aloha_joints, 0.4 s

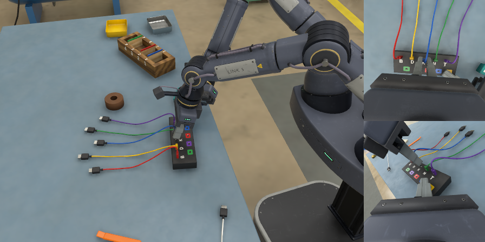R joints 45 44 25 112 86 30 39, 530 -193 893, 63 65 -41, 57 -76 -33, 0. L joints -40 68 -13 57 -12 53 26, 585 -132 911, 25 -7 -97, -24 -97 0, 10. Torso joints 509. Camera 810 616 1686, -23 -70 -68, -95 32 -1
[-0.701, 1.183, -0.221, 1.003, -0.211, 0.923, 0.457, 0.09, 0.777, 0.765, 0.431, 1.955, 1.496, 0.519, 0.676, 0.00, 0.509]

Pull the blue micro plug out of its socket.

[-0.701, 1.181, -0.220, 0.991, -0.210, 0.940, 0.453, 0.00, 0.759, 0.784, 0.414, 1.944, 1.488, 0.482, 0.694, 0.00, 0.507]
